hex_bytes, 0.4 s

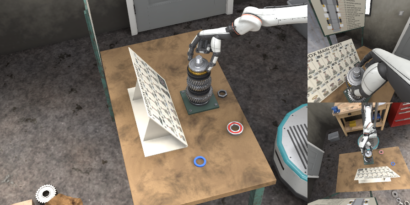R 89 1265 1326, -41 82 -40, -69 1 72, 54, tips 19 15 177, 21 118 178, 9 63 90, -14 59 80, -31 59 73. Camera 1510, -7 75 66, 100 9 0

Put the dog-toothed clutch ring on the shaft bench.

9C68314E1800800800B718008008008008008008008008008048147FC7F980D7F7
